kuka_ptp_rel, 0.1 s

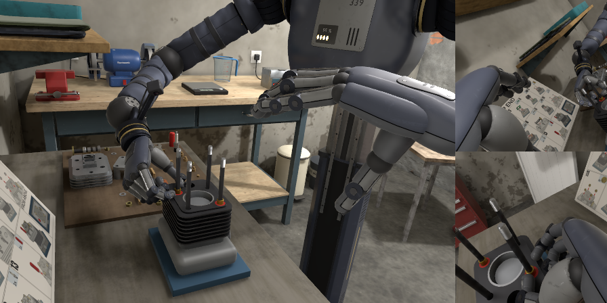R joints 40 42 -61 85 114 -38 -3, 520 -71 983, -35 75 -57, 91 42 0, 10, tips 18 29 107, 17 65 108, 6 43 75, -10 40 66, -21 39 60. L joints 51 36 -27 64 120 -87 -74, 593 196 1165, 3 -65 -76, -4 76 -65, 96, tips 15 12 123, 21 -106 124, 4 -107 125, -13 -107 121, -28 -103 103. Torso joints 837. Base. Camera 895 335 1286, -72 -58 -36, -65 76 7

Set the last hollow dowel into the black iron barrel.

R: PTP_REL {A1 0.24, A2 0.53, A3 0.38, A4 0.17, A5 0.32, A6 -0.60, A7 0.07}
R: GRIP(9.4)
L: PTP_REL {A1 -0.03, A2 0.02, A3 0.01, A4 0.09, A5 0.00, A6 0.03, A7 0.04}
